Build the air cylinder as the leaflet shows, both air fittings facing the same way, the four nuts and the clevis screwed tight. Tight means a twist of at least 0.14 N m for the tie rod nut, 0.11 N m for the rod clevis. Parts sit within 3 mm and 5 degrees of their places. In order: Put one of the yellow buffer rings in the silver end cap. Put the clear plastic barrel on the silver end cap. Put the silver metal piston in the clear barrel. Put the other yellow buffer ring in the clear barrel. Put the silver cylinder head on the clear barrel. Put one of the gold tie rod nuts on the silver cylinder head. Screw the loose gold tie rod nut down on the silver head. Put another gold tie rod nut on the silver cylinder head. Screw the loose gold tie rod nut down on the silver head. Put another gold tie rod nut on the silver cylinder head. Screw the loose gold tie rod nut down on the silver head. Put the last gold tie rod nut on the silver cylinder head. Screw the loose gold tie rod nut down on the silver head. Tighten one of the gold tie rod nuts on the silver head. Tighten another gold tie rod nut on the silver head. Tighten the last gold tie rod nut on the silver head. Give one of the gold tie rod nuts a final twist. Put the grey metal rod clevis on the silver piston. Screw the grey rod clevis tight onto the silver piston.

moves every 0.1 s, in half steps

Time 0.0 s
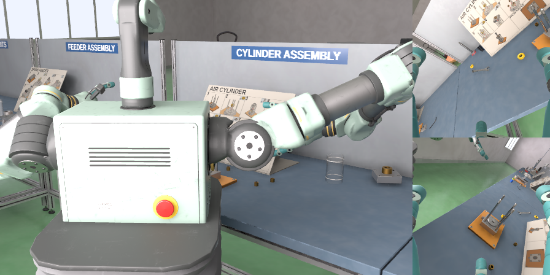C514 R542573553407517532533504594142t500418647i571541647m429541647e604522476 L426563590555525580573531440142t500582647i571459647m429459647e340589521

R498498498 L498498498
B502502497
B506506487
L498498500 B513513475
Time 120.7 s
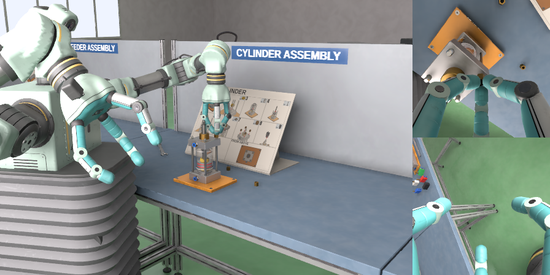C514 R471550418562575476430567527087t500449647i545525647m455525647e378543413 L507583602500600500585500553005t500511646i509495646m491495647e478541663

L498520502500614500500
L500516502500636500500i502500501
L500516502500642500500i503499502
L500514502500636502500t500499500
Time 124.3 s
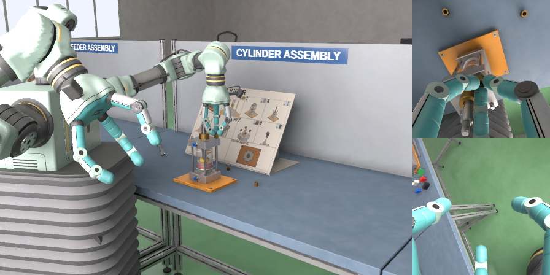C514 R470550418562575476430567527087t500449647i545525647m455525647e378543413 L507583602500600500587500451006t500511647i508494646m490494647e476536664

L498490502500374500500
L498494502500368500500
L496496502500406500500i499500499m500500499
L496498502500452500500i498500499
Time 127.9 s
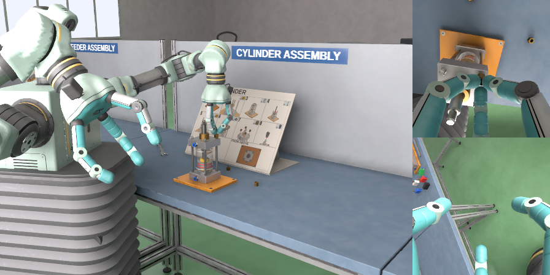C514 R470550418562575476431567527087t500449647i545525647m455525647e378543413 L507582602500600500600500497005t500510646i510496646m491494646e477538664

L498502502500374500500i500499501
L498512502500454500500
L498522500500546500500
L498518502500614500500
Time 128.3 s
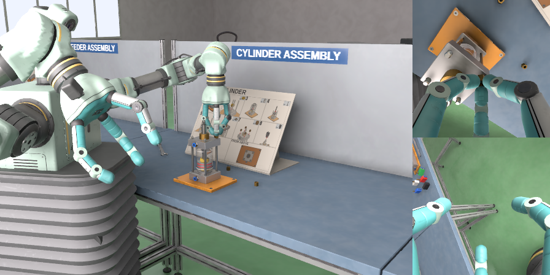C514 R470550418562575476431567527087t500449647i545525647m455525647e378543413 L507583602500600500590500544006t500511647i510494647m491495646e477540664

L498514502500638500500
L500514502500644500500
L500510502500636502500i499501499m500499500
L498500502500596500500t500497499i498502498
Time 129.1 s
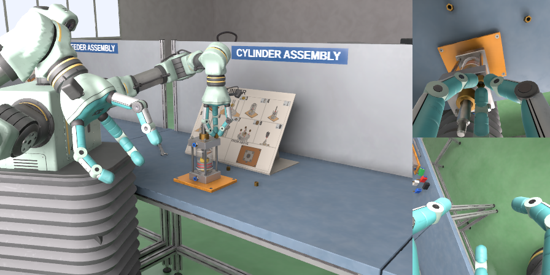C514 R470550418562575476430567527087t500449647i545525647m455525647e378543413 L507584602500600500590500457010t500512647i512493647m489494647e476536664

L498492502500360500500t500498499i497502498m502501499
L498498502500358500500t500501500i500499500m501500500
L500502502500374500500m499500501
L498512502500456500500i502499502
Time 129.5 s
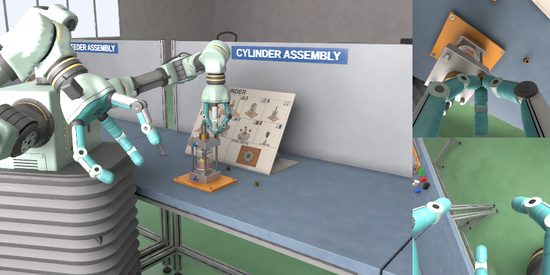C514 R470550418562575476431567527087t500449647i545525647m455525647e378543413 L507582602500600500588500547004t500511646i508495646m491494646e477539664

L498522502500548500500
L498518502500612500500i501500501
L500516502500636500500
L500514502500644500500m500499500
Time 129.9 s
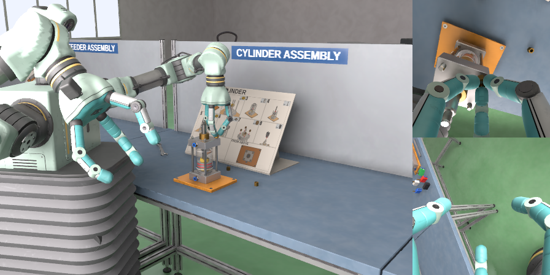C514 R470549418562574476431567527087t500449647i545525647m455525647e378543413 L507584602500600500600500505007t500512646i509494646m489495647e477539664

L500512502500638502500i501500501
L498504502500598500500i499502500m502500499
L498490502500542500500t500498500
L496480502500466500500t500498500i498503499
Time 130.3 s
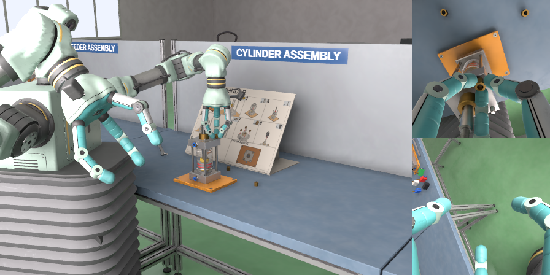C514 R471550418562575476430567527087t500449647i545525647m455525647e378543413 L507585602500600501583500445011t500513647i512492648m488494648e476536664

L496476502500408500500i497504498m504501498
L498482502500372498500t500497499
L498492502500370498500i497502498m502501499
L498498502500408500500t500500499i499499500m500500501
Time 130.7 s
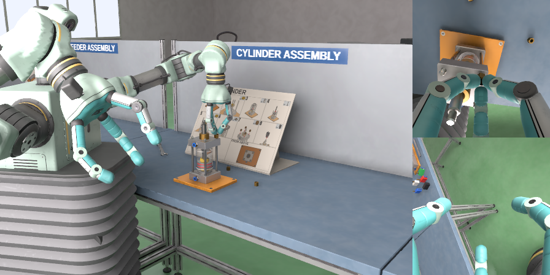C514 R470550418562575476431567527087t500449647i545525647m455525647e378543413 L507582602500600501600500506004t500510647i509496646m491495646e477537664

L500498502498452500500t500501500i500499500m499500501
hold
hold
hold
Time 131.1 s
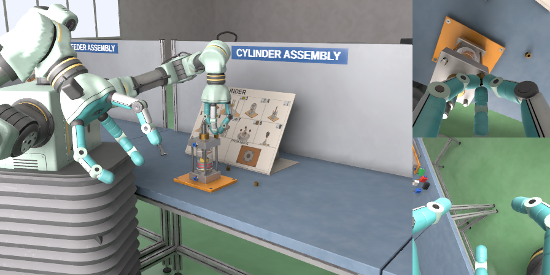C514 R470550418562575476430567527087t500449647i545525647m455525647e378543413 L507582602500600500596500527006t500511647i509495646m491495647e477539664

L498498502500454500500
L498502502500420500500
L498512500500466500500
L498522502500550500500
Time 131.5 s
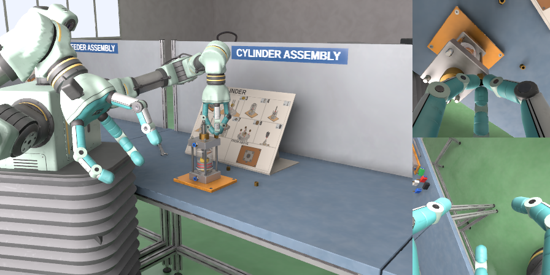C514 R470550418562575476431567527087t500449647i545525647m455525647e378543413 L507583602500600500585500553006t500511647i509495646m491495647e477540664

L498518502500614500500
L498516502500636500500
L500514502502642500500i501500502
L500512502502636500500
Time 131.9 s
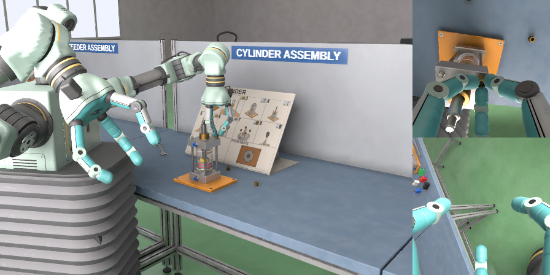C514 R470550418562575476431567527087t500449647i545525647m455525647e378543413 L507584602500600500599500483008t500513647i510494646m489494647e476538664

L498506502500598500500t500498499i500501501
L498492502500542500500t500497499m503500499
L498482502500468500500
L498476502500408500500t500497499i497503498m504500498
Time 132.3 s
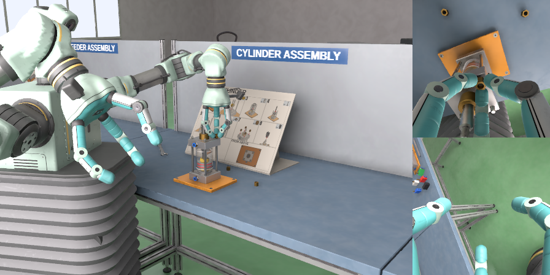C514 R471550418562575476430567527087t500449647i545525647m455525647e378543413 L507584602500600501587500451011t500513647i512493648m488494648e476536664

L498480502498374500500i497503498
L498490502500362500500t500498499i497503498
L498498502500358500500t500501500i499500499m500501500
L498502502500374500500i500499500e512530494
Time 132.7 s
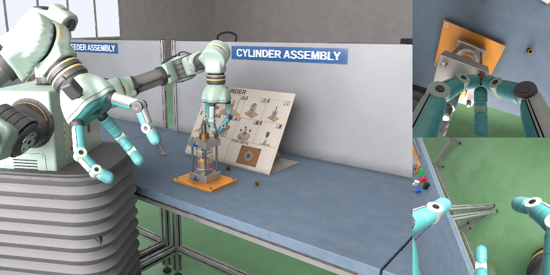C514 R470550418562575476431567527087t500449647i545525647m455525647e378543413 L507582602500600500596500528004t500510646i509496646m491494646e477538664

L498512502500454500500
L498522502500546500500
L498520502500614500500m499500500
L498516502500638500500i501500501
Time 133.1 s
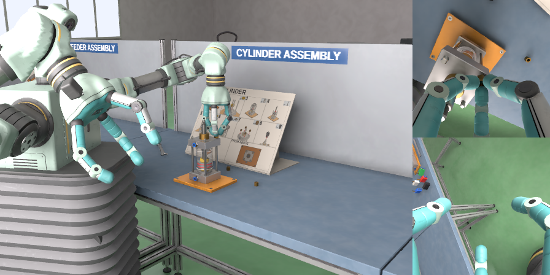C514 R470549418562575476431567527087t500449647i545525647m455525647e378543413 L507584602500600500594500535006t500512647i509494646m491495646e477540664

L500512502500644500500i501501501m500499501
L500512502500636502500
L498502502500596500500
L496488502500540500500t500497499i498503499
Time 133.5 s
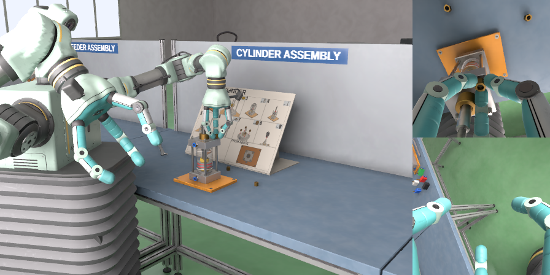C514 R471550418562575476430566527087t500449647i545525647m455525647e378543413 L507585602500600500586500449011t500513647i512492648m488494648e476538664

L496480502500468500500m503500499
L498476502500410500500i497504498m504500498
L498482502500374498500t500496499i496504498
L498492502500360498500t500498500i497502499m502501499
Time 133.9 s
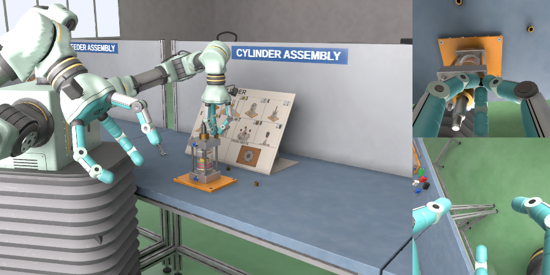C514 R470550418562575476431567527087t500449647i545525647m455525647e378543413 L507582602500600500599500485005t500510646i510496647m491494646e477537664

L498498502500358500500t500501500i500499500m500501500
L498502502500374500500m499500500
L498512502500454500500
L500522500500548500500
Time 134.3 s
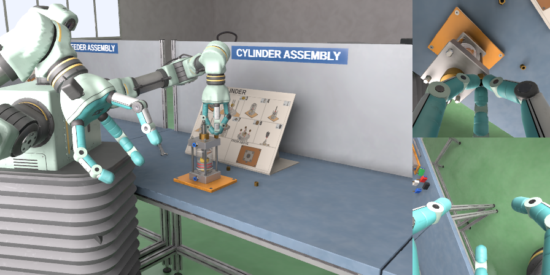C514 R471550418562575476430567527087t500449647i545525647m455525647e378543413 L507583602500600500585500553006t500511646i510495647m491495646e478541664

L498520502500614500500
L498514502500638500500m500500501
L498512502500642502500
L500506502500636502500t500498500
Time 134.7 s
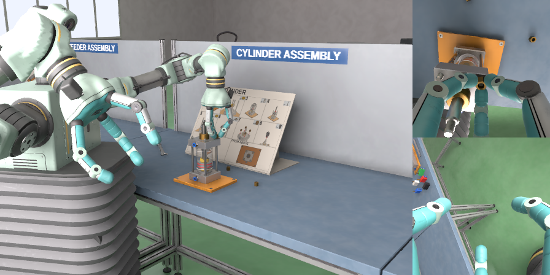C514 R470550418562575476431567527087t500449647i545525647m455525647e378543413 L507586602500600500598500482010t500513647i512493647m489494647e477539664

L498494502500594500500i497502499
L498488502500540500500t500497500m503501499
L498482502500466498500t500497499i497503499
L498476502498410498500t500496498i496504498
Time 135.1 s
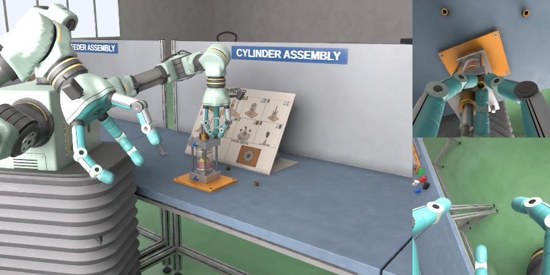C514 R470550418562575476430567527087t500449647i545525647m455525647e378543413 L507584602500600501587501451010t500513648i512493648m488494648e476537664

L498482502498374498500m504501498
L498492502500362500500
L498498502500358502500t500501500i500499500m500500499
L498502500500374500500i501499500m499500500
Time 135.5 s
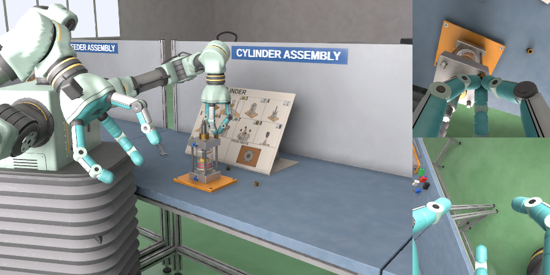C514 R470550418562575476431567527087t500449647i545525647m455525647e378543413 L507582602500600500596500528003t500510646i508496646m492495646e477539664

L498512500500454500500
L498522502500546500500
L498518502500612500500
L500516502500638500500i502499502
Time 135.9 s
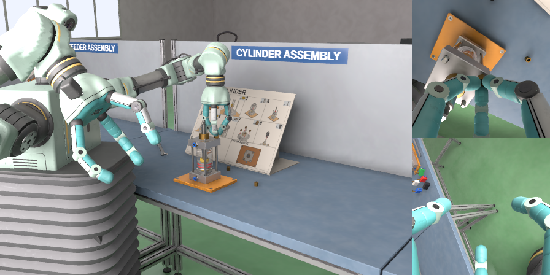C514 R470549418562574476431567527087t500449647i545525647m455525647e378543413 L506584602501600500597499526005t500511646i508495645m490495646e477540664

L502516502500644502500m500499501
L502514502500638502500t500500501i503499503
L500510502500596500500
L498504502500542500500
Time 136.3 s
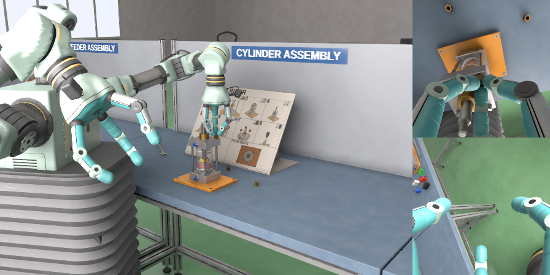C514 R470550418562575476431567527087t500449647i545525647m455525647e378543413 L507584602500600500586500450006t500511647i508494645m490494647e476536664

L498496502500470500500i504500503
L498490502500412500500i505500503
L498492502500374500500i504500503
L498494502498370500500i501500501
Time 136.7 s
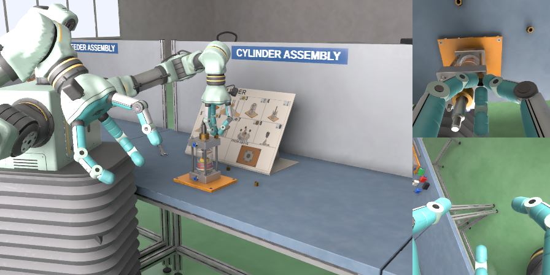C514 R471550418562575476430567527087t500449647i545525647m455525647e378543413 L507583602500600501599500485008t500511647i512494648m490494647e477537664

L498496502498406500500i498501499
L498498502500452500500
hold
Li499500499
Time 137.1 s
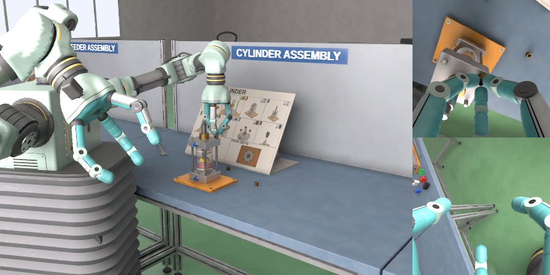C514 R470549418562575476431567527087t500449647i545525647m455525647e378543413 L507583602500600500596500527007t500511647i510495647m490494647e477539664

hold
L498498502500492500500
L498498502500452500500
L498500502500422500500
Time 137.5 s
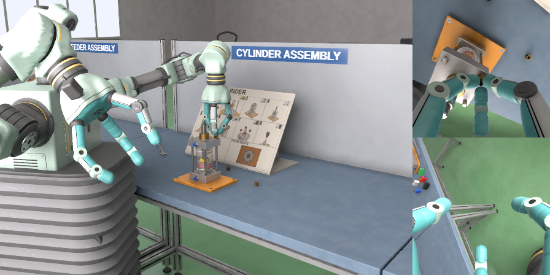C514 R470550418562575476431567527087t500449647i545525647m455525647e378543413 L507583602500600500595500530006t500511647i510495647m490494647e477539664

L498510502500470500500
L498520502500550500500
L498520502500614500500
L498514502500638500500t500500499
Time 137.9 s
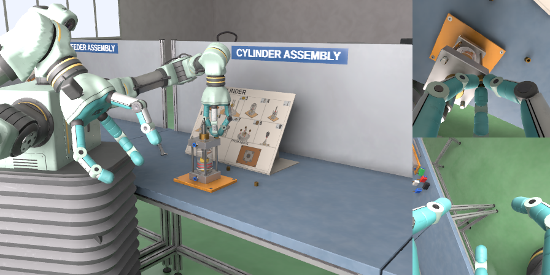C514 R470549418562575476431567527087t500449647i545525647m455525647e378543413 L507584602500600500597500525008t500512647i510494647m489494647e477540664

L498512502500644500500m501501499
L498504502498636500500t500497498
L498494502500594500500i497502499
L498490502500540500500t500497499i497503499m503501499
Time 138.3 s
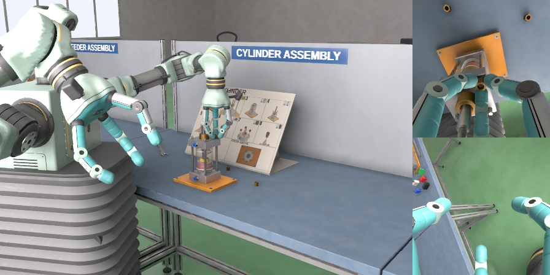C514 R471550418562575476430567527087t500449647i545525647m455525647e378543413 L507586602500600500589500454010t500513647i511493647m488494647e476537664

L498482502500466500500i497503498
L498476502500408500500i496504498m504500498
L498480502500374500500t500496499m504501498
L498492502500362500500t500498499
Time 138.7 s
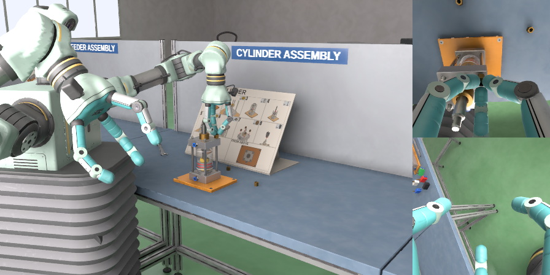C514 R470550418562575476431567527087t500449647i545525647m455525647e378543413 L507583602500600500599500486004t500510646i509495646m491494646e476537664

L498498500500358500500t500501500i500499500m500500501
L498502502500374500500m499500501
L498512502500454500500i502499501
L498522502500548500500
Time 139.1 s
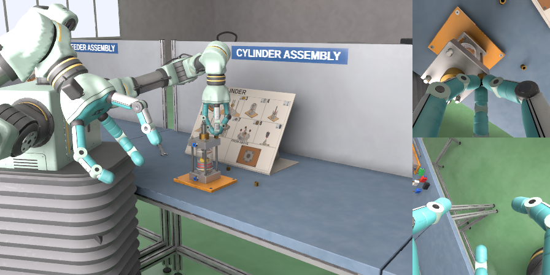C514 R471550418562575476430567527087t500449647i545525647m455525647e378543413 L507583602500600500585500553005t500511646i509495646m491495647e477541664

L498518502500614500500
L498514502500638500500t500500501
L500512502500642500500
L500510502500636502500
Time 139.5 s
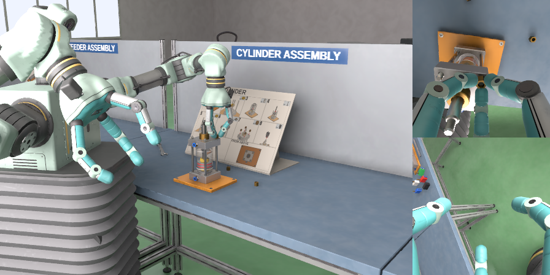C514 R470550418562575476431567527087t500449647i545525647m455525647e378543413 L507585602500600500598500482010t500513648i512493648m489494647e477538664

L498498502500596500500t500497499i497502498
L498490502500542500500
L498482502500468500500t500497499i497503498m503500499
L498476502498408500500i497504498
